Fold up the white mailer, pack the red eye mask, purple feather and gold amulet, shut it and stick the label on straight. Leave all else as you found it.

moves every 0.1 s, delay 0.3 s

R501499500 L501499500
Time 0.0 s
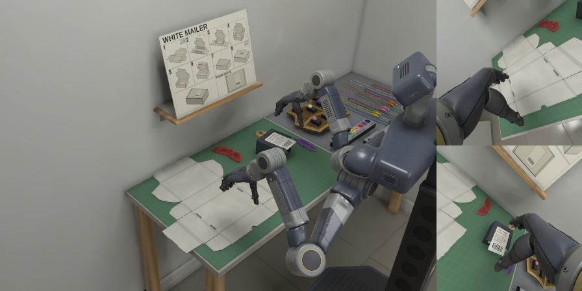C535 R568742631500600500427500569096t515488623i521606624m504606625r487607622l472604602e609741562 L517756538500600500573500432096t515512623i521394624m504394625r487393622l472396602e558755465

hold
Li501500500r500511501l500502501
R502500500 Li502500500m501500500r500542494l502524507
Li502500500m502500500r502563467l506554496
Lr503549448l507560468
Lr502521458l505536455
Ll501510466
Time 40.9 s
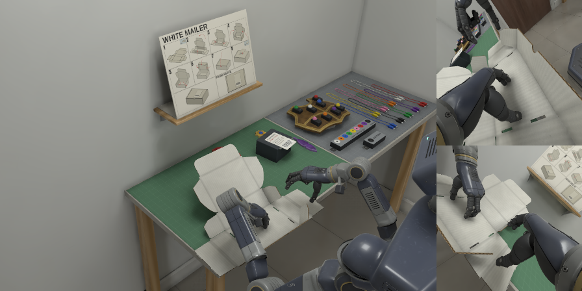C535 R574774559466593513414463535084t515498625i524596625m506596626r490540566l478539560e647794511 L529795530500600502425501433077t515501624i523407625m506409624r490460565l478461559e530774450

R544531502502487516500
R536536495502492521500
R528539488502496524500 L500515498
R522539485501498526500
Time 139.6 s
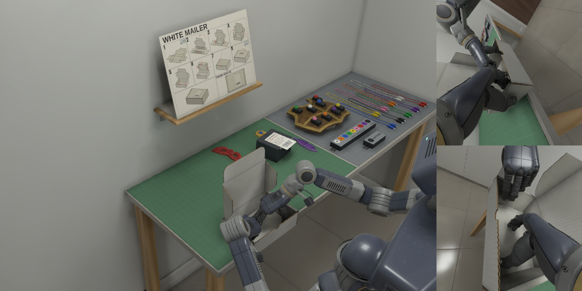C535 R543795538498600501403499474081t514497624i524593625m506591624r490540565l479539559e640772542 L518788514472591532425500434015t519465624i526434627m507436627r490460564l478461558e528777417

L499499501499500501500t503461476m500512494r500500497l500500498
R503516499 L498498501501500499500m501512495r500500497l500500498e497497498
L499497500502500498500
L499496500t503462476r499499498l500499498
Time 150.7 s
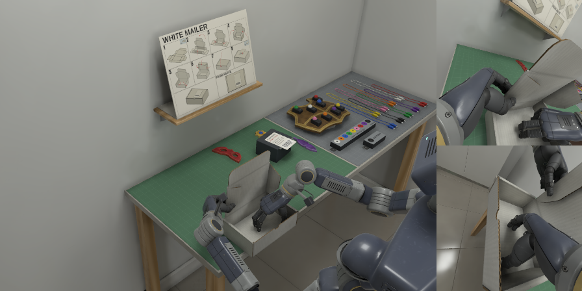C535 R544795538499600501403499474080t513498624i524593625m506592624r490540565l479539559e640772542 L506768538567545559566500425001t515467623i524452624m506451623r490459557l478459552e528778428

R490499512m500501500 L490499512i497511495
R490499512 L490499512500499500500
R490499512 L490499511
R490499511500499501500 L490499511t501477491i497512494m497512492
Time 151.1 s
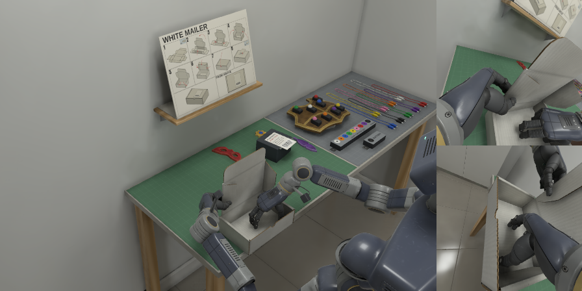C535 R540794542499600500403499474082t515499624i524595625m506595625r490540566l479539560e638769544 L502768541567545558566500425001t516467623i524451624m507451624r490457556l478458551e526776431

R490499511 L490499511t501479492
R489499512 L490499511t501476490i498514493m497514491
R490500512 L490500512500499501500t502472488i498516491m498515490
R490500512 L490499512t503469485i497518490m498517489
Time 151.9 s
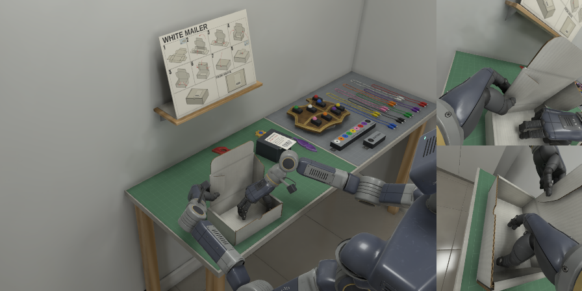C535 R530794553498600499404498473082t515499624i524595625m506596625r490540566l479539560e628761545 L492768552567546559566500425000t515467623i523452624m506451624r490457556l478458551e521767442

Lt500479492i498511494m498511493
Li497509495
Li497509496
R502500500 L502499499i499511495
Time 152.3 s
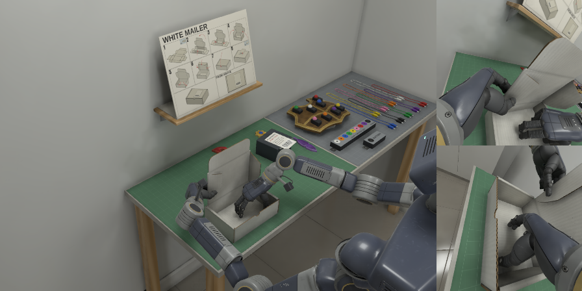C535 R529794555498600499404498473082t515499624i524595625m506596625r490540566l479539560e627760545 L491768554566545559567500426001t515468623i523452624m507451623r490457556l478458551e521766444

R502500501 Lt501476491i498513495m498515492
L502499499i497515494
hold
hold
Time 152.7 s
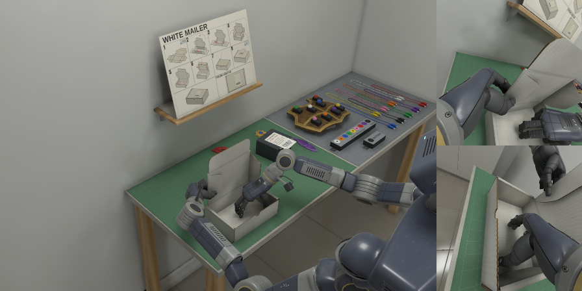C535 R529794555498600499404498473082t515499624i524595625m506596625r490540566l479539560e627760545 L491768554566545560567500426001t514467623i522451624m506451623r490457556l478458551e521766444

Lt501474490i496510495
R502502499 Lt500485496i498505498m499508496
R502507499 Lt500499500i500501500m500501500
R501509500 L500500498t500501500i502499500m500499500
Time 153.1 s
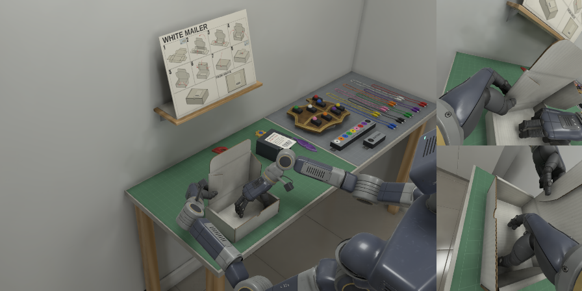C535 R529794555498600499404498473082t515499624i524595625m506596625r490540566l479539560e627760545 L491768553566545560567500426001t515469623i524454624m506453624r490457556l478458551e521766443

R502509500 L498500495t500502499i501497500m499498499
R503509501500499500500 L495501492t500503499i501496500m500496499
L493501490t500505500i502488500m500490500r500501502l500501501
Rm500499500 L491500487t500512500i502473499m499478500r500502504l500501504e496497493
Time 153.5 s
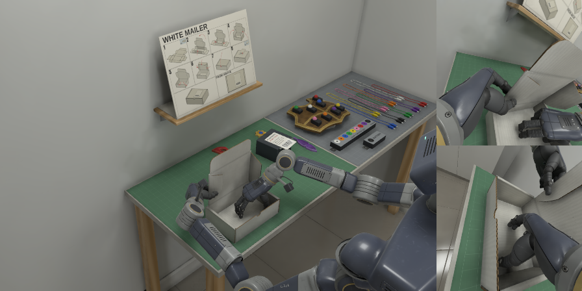C535 R529794555498600500404498473084t515497624i524595625m506596625r490540566l479539560e627760544 L491768553566546560567500426004t515471624i523452625m507452625r490457556l478458551e521766443

L489499485500502500500t501522500i501464497m499473501r500501503l500501503
R503509500t499502501 L488499482500504500500t501524500i499473499m499475501r500501506l501501505
Rm500499501 L487500479500507500500t500516500i499483500m500480500
R503501500 L488498478498509502500t500504500i499493501l500500503
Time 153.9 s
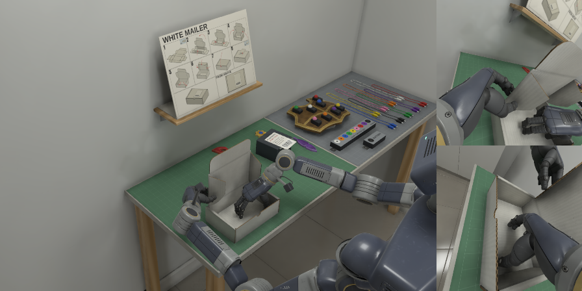C535 R529794555498600500404498473084t516497624i524595625m506596625r490540566l479539560e626760544 L488768549566545560567500426024t514479624i525440625m507439624r490458558l478459552e520766441

R503486500t499502501 L492495481495506507500t500497500r500500502l500500502
R503469499t499501500 L494493484494503510500r500500502
R505457496e499483510 L496492484493502510500
R510456494t500499499 L496493483493502511500r500500501l501500501
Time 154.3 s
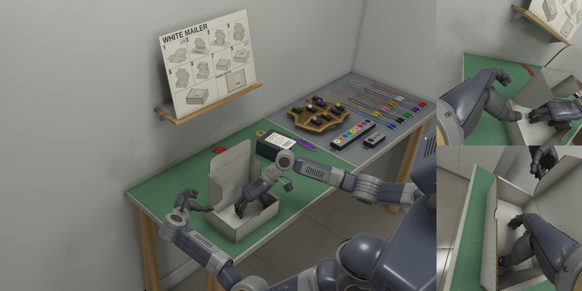C535 R529794555499600500404499473083t515498625i524595625m506596625r490540566l479539560e626759544 L482768540571547552559500420076t515501624i524410625m506411625r490459563l478460557e517761440

R515458492 L495493484492502511500
R523464493 L495493485492502510500l500501501
R535475498 L495494485493501510500
R544484502 L496494485493502511500e494488491
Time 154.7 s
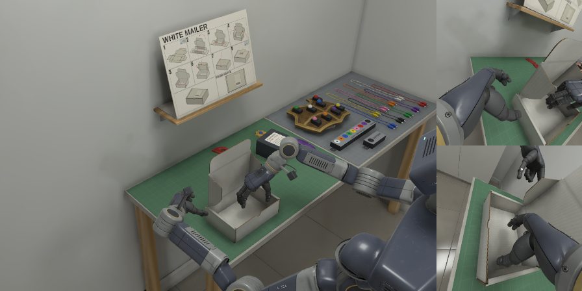C535 R531778554498600500404498473081t515499625i524595625m506595626r490540566l479539560e627754548 L478766532564562544556501417073t515498624i524409625m507409625r490459565l479460559e514758436

R547488504 L496493485493502511500
R539491503 L497494488494501508500
R520496501 L499498494497501504500
R505500500 L500499499
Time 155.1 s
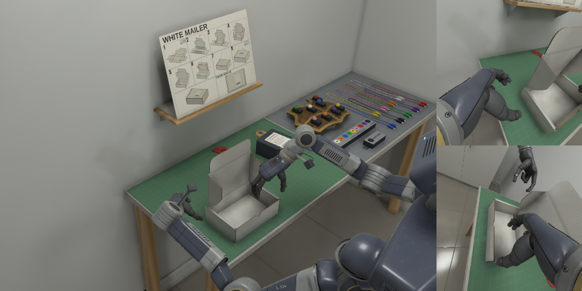C535 R545766552498600500404498473082t515498624i524595625m506595626r490540566l479539560e635755552 L475764525554576535554500416073t515498624i524409625m507409625r490459566l478461560e511753432

L501500500500500500500
hold
hold
hold
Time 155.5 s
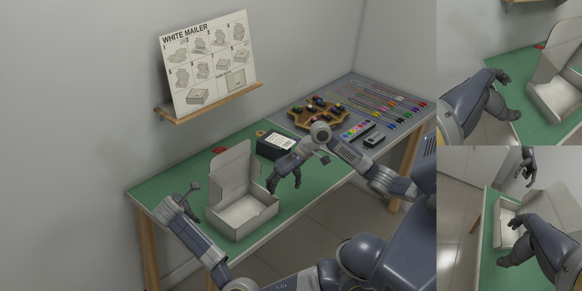C535 R555764553498600500404498473082t515498624i524595625m506595626r490540566l479539560e642758553 L473763522548582530553500415073t515498624i524409625m507409625r490459566l478461560e510751430

Re502496503 L501499500
Re508489508
Re514481513
Re516475515
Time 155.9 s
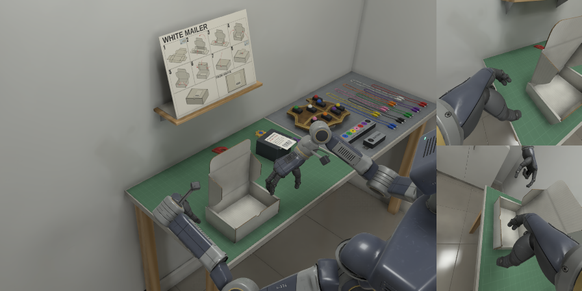C535 R555764553498600500404498473082t515498624i524595625m506595626r490540566l479539560e642758553 L473763522548582530553500415073t515498624i524409625m507409625r490459566l478461560e510751430

Re515473514
Re516470513
Re513469511
Re512468509
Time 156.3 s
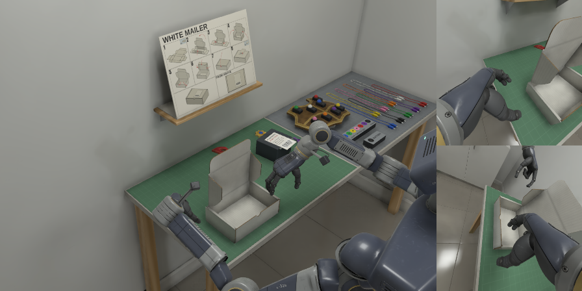C535 R555764553498600500404498473082t515498624i524595625m506595626r490540566l479539560e647750558 L473763522549582530553500415073t515498624i524409625m507409625r490459566l478461560e510751430

Re511467507
Re507471504
hold
hold
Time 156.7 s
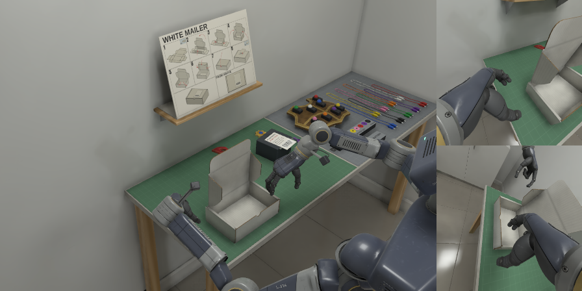C535 R555764553498600500404498473082t515498624i524595625m506595626r490540566l479539560e654736563 L473763522548582530553500415073t515498624i524409625m507409625r490459566l478461560e510751430

hold
hold
R502501510503496502500t500503500i500497500m500498499 L516499485499508505500
R502502520505492505500t500511500i500489500m500490499 L532500470498515510500
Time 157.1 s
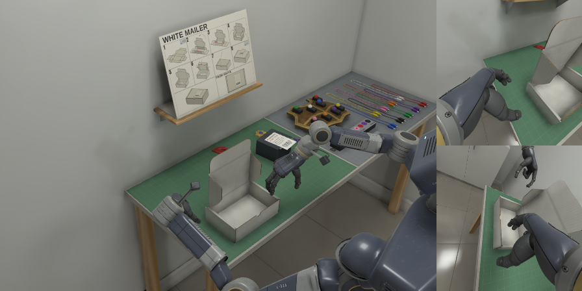C535 R555764553498600500404498473082t515498624i524595625m506595626r490540566l479539560e656729564 L473763522549582530553500415073t515498624i524409625m507409625r490459566l478461560e510751430

R503502523506490506500t500507501i500497501m500498500e503507500 L537501463497517512500e507514471
R503503523507490505500t501521499i499490500m500491499r500500498l500500498 L537501463497518512500e507511473
R502504523507490505500t500504500i500496500m500495500r499500500l500499500 L537501464497518511500e508511476
R502504524506490506500t501513499i500493500m500491500r500500499l500500499 L537502465497518511500e509511478
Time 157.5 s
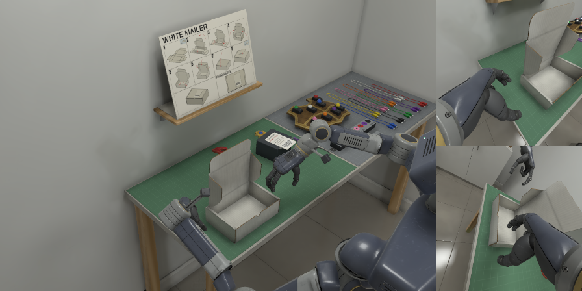C535 R555765559493600504406495465069t515505624i524588625m506589625r490540566l479539560e657731564 L481764513544587522540503409073t515498624i524409625m507409625r490459566l478461560e511754425

R502503524506490506500t500494500i501500500m500500501r500500501l500500501 L537501464497519511500e509508478
R502503523506490505500 L537501463496519511500
R502503523507490505500 L537501463496518511500
R502503523507490506500 L537502463497518511500e512506478
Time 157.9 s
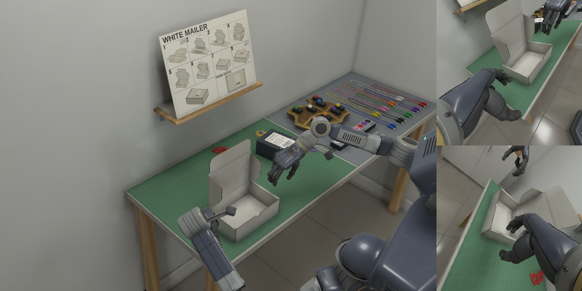C535 R555767570484598512414492450050t515517624i523582626m506582625r490540565l479539559e658734564 L496765497531595509514504401073t515498624i524409625m507409625r490459566l478461560e515760413

R502503523506490506500 L538502464497518511500e511498470
R502503523506490505500 L538501464497518512500e510490465
R502503523507490505500 L537501463497519512500e512483460
R502503522507491505500 L535502465496517510500e513483464
